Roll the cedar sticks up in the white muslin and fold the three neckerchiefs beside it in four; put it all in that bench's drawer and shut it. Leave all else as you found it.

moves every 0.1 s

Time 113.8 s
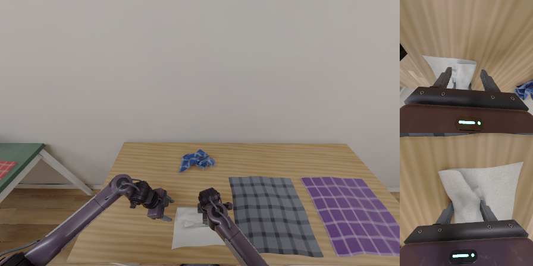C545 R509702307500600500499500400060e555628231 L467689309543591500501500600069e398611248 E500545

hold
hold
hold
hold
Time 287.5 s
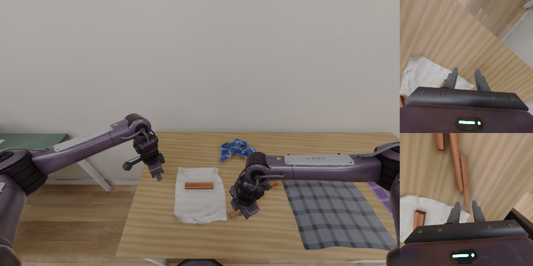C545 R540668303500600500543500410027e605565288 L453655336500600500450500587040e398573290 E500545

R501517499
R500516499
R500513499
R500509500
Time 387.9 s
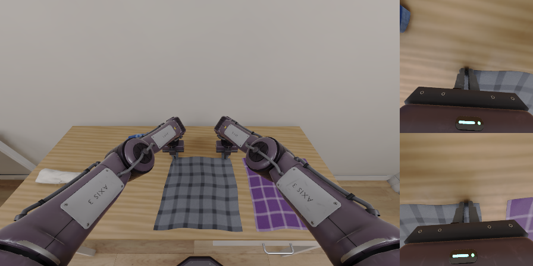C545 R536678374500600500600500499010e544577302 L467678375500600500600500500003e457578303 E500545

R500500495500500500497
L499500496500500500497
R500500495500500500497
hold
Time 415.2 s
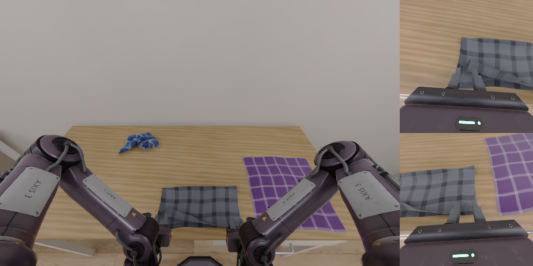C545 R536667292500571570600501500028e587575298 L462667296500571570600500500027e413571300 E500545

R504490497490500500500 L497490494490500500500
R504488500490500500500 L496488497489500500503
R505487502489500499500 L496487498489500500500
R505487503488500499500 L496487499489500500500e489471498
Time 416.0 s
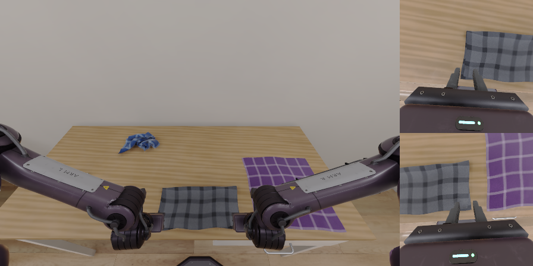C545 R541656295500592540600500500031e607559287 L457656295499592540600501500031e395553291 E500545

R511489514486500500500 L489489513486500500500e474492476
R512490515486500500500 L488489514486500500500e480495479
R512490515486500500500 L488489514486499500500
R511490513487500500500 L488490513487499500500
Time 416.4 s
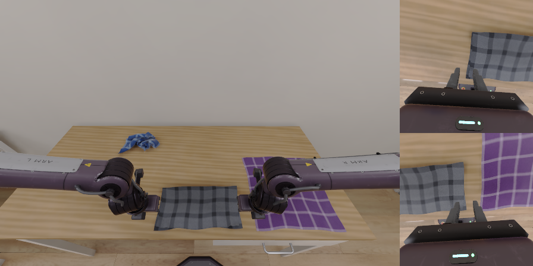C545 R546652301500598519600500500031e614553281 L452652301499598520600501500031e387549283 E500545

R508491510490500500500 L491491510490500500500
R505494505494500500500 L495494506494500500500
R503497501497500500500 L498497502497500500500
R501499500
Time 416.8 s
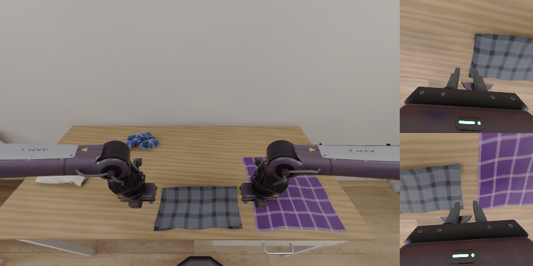C545 R549649304499600509600501500031e614551280 L449649305500600509600500500031e386547281 E500545

hold
hold
R500500499
R500505499e499505502 L500505499e500505500
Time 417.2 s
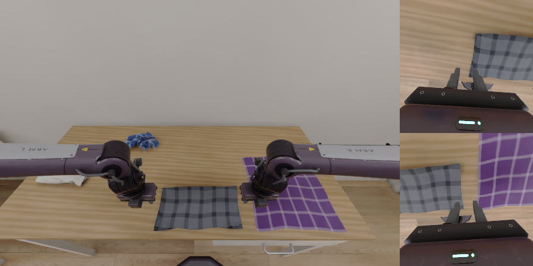C545 R549649305499600509600501500031e614550280 L449649305499600509600501500031e386547281 E500545

R500513499e499513502 L500513499e500513500
R500519499e499521501 L500519499e500520500
R500522499e499523501 L500522499e500523500
R501523499e499523501 L500523499e500523500
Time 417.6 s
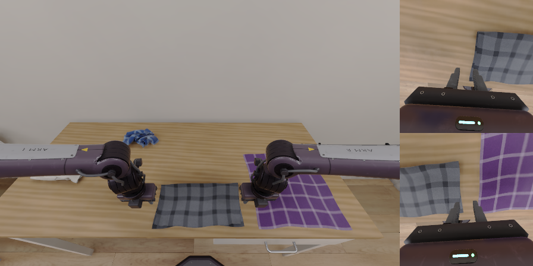C545 R549649305499600509600501500031e614549280 L449649305499600509600501500031e386546281 E500545

R500518499e499520501 L500518499e500519500
R500510499e500514501 L500510499e501512501
Re500505500 L500503499
hold
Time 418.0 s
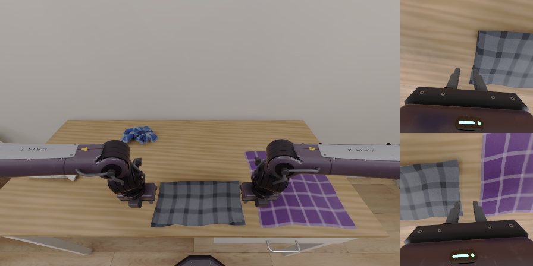C545 R549649305499600509600501500031e614551280 L449649305499600509600501500031e386547281 E500545

hold
R500500499
hold
R499500499500501500500
R496500498500504500500 L501500501
R492500497500507500500 L501500503
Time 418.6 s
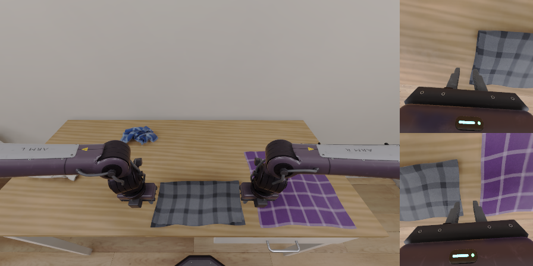C545 R548649305500600509600501497031e613551281 L449649305499600509600501500031e386547282 E500545

R488500496500511500500 L501500505499500499500
R484500496500515501500 L501500506
R481500495499517501500 L502500507
R481500494499518501500 L502499508499500500500
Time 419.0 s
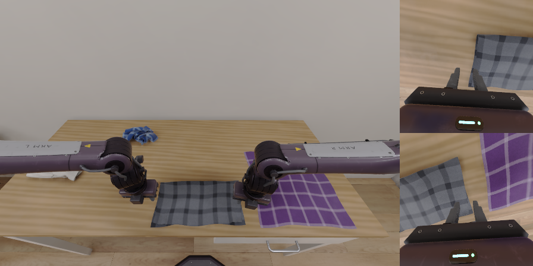C545 R541649303501600508597501476031e608552287 L450649308500600508600500500031e387547283 E500545

R481500494499518501500 L502499508
R481500495499518500500e480502518 L503500508
R480500495500518500500e476495518 L502500508499500500500e503500504
R480500495500518501500e476492516 L502500507e507498507
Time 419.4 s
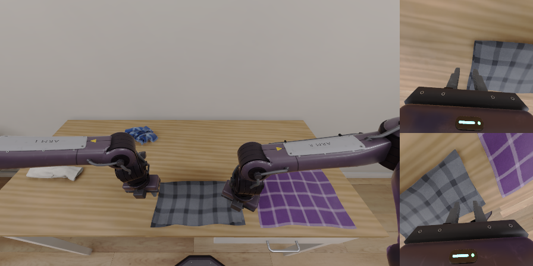C545 R532650301502600507587502450031e599553294 L451649312500600506600500500031e389547285 E500545

R480500495500518501500e478498514 L502500507
R481500494499518501500e478500513 L503499508
R481500494499518501500e477494512 L503499508499500500500e503500504
R481500495500518501500e477497511 L502500508
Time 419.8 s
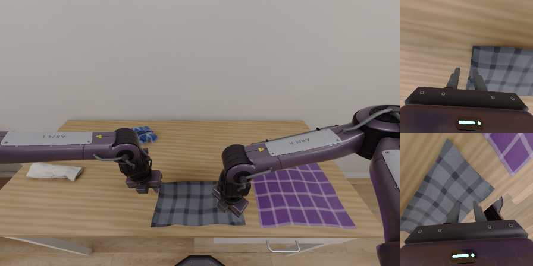C545 R524650299502600505569502428031e589551300 L452649316500600505600500500031e391546287 E500545

R481500495500519501500e480504509 L502500508499500500500
R481500494499519501497e482507507 L503500507499500500497
R481500494499518501500e479498507 L503500507
R481500495500518501500e478492507 L503499508
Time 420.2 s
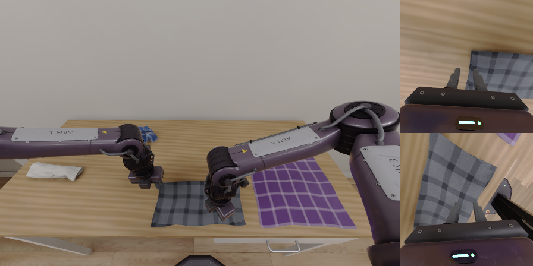C545 R515650297502600503546502411031e579551304 L453650320500600504600500500031e394546289 E500545

R481500495500518501500 L502500508499500500500
R481500495499518501500 L502500508
R481500494499518501500 L503500508499500500500
R481500494499518501500e478496503 L503499508
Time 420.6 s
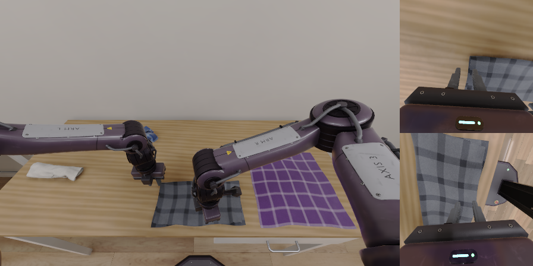C545 R506651295502600502519502402028e571553306 L454651324500600502600500500028e396546291 E500545

R481500494499517501500e476494503 L503499508
R481499495500517501500e481501502 L502499507499500500500
R481500495500518501500 L503499507
R481501496500518501500 L503500507
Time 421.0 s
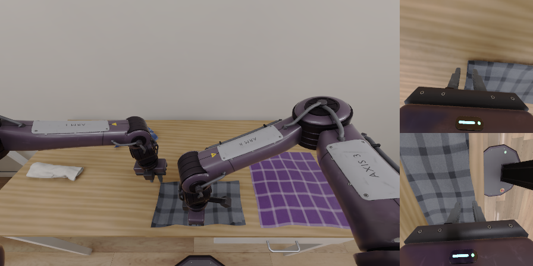C545 R498650294501600501495501400028e562552308 L455650327500600501600500500028e399546293 E500545

R482501495499518501500e483504501 L503501506500500500500
R482501496500517501500e482497501 L504501504
R483501497500516500500e481498500 L504501502
R484502497500516500500e485502499 L504502500500500500500
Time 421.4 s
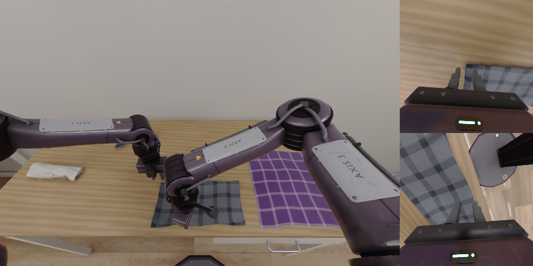C545 R489651292501600500466500406028e554553308 L456651330500600500600500500028e401547295 E500545

R484503498500516501500 L504503498
R484503499500516501500 L505502498
R484503499500515500500 L505502499
R484502498500515500500 L505503499
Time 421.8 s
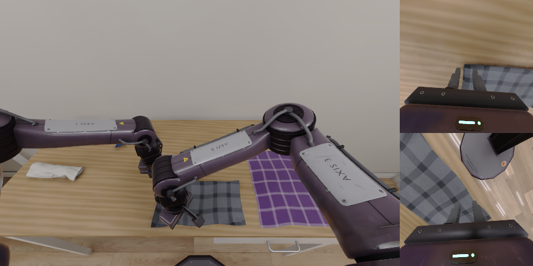C545 R481653292500600500444500417028e547556307 L458652330500600500600500500028e402548296 E500545

R484502498501516500500 L504503498
R484503499501516500500 L504502498
R484503499500515500500 L505502498
R484503498500515501500 L505503498
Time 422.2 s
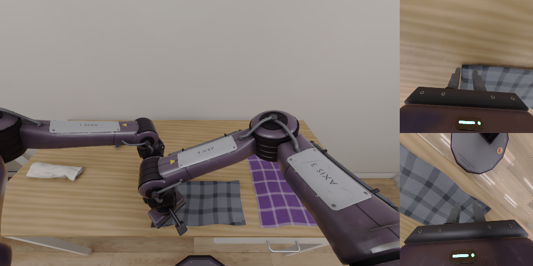C545 R474654292501600500425500433028e540560306 L459654330500600500600500500028e403549296 E500545

R484503498500516501500 L505503498
R484503498500516500500 L504502498
R484502499501515500500 L504502499
R485503499501514500500 L504503499
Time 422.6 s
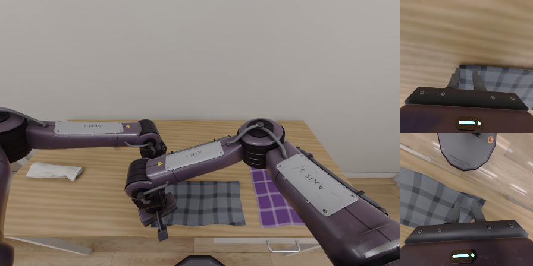C545 R466656292500600500411500453028e534563303 L461655329500600500600500500028e405550297 E500545

R488505499500513500500 L504505498
R492506499500511499500e489503495 L503506498
R494506498500509499500 L502506498
R495506499501507499500 L502506498
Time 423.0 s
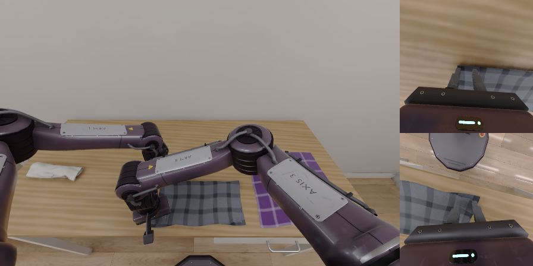C545 R462659292502600500405502470028e529566301 L462658329500600500600500500028e406551298 E500545

R497505499501506499500e495513495 L502505499
R499503499500504500500e498516496 L501503499
R500502499500502500500 L501501499
hold
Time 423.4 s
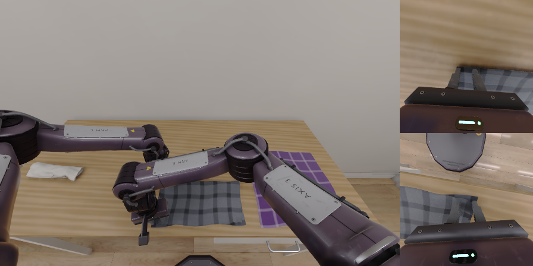C545 R460661291503600500403503476028e527570299 L462660329500600500600500500028e407552298 E500545

hold
R501499499
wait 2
R502499500
hold
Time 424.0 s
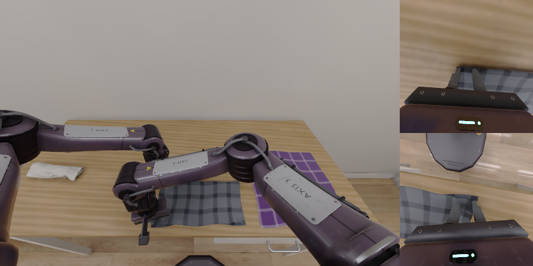C545 R461661292503600500403503476028e528570300 L462660329500600500600500500028e407552298 E500545

R502499499
hold
hold
R501500499500498500500 L501500499
R501501500500497500500 L501501499
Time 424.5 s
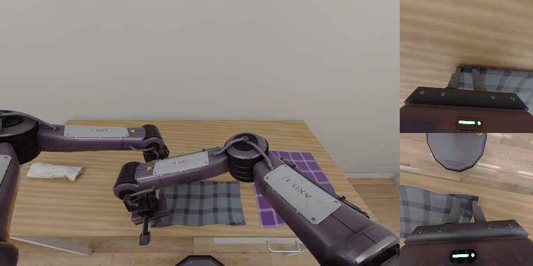C545 R461661292503600500403503474028e528570300 L462661329500600500600500500028e407553298 E500545

R500502500500497500500 L501502498
R500502500500496500500 L501502498
R501502500500496500500 L501502499
R501502500500496500500 L501502499
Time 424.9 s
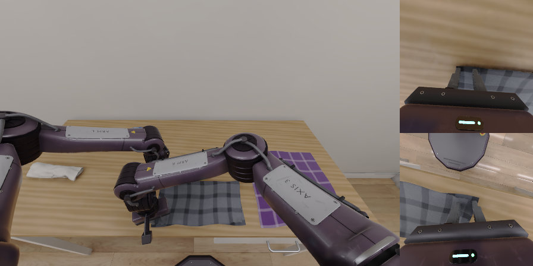C545 R461662292503600500405503469028e527570299 L463662329500600500600500500028e407553299 E500545

R501503499500497500500 L501503499
R500504499500498501500 L500503499
R500504499 L501503499
R501503499500499500500 L501504499
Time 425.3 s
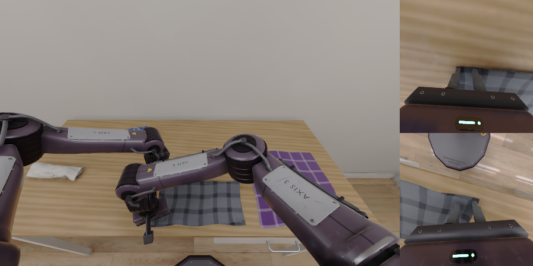C545 R460664292503600500406502467028e527571299 L462663329500600500600500500028e407554299 E500545

R502503499 L501503499
R501504499 L501502499
hold
hold
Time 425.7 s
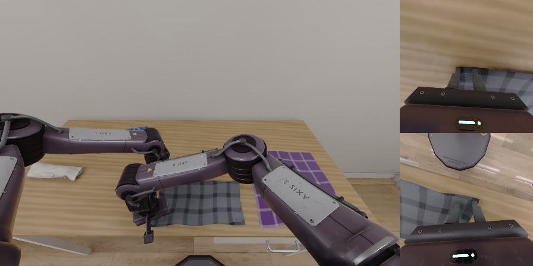C545 R460664293502600500406502466028e527571300 L462664329500600500600500500028e407555299 E500545

R502504499500500500496 L501503499499500500496
R503504500 L502503499
R504504500500500499495 L503503499500500500495
L504502499
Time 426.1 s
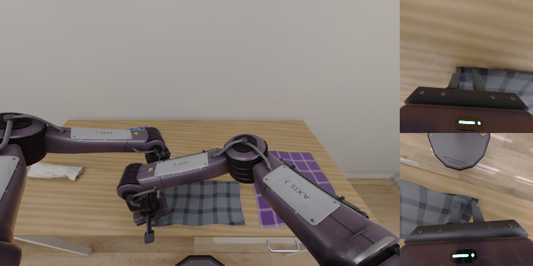C545 R460664293502600500406502466024e528571300 L463664329500600500600500500024e408555300 E500545

R505504500500501499495 L504502499
R506504501 L504503499500500499495
R506504501500500499495
R506504501 L503503499500500500495
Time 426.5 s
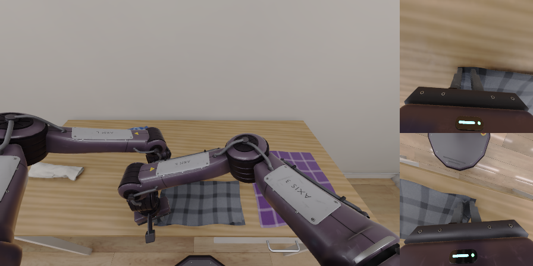C545 R461664293502600500406502466016e528571300 L464664329500600500600500500016e408555300 E500545

R506504501500500499495 L504503499
R506504501 L504503499500500499495
R506504501500500499497 L504503498
R506504501 L504503498500500500497
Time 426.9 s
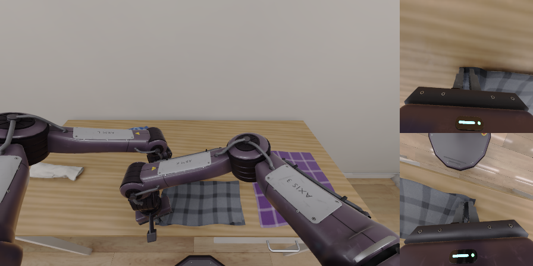C545 R462664294502600500406502466010e529571301 L465664329500600500600500500009e409555300 E500545

R505504500500501499497
L502503499500500499497
R504504500500500499497
L501503498500500500497
